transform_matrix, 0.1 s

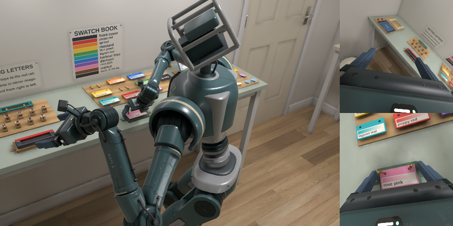R 393 -185 29, 50 -34 -79, -56 -83 0, 110. L 367 429 315, 88 0 -48, 9 -98 17, 110. Base. Camera -222 1080 934, 27 -79 -54, -93 -37 7
right matrix: 0.656 -0.562 0.504 0.393 -0.444 -0.827 -0.344 -0.185 0.611 0.002 -0.792 0.029; gripper: 0.110
left matrix: 0.467 0.092 0.880 0.367 0.196 -0.981 -0.002 0.429 0.863 0.173 -0.476 0.315; gripper: 0.110
base: 0.000 0.000 0.000

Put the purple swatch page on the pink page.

right matrix: 0.655 -0.562 0.505 0.394 -0.444 -0.827 -0.344 -0.186 0.611 0.002 -0.791 0.051
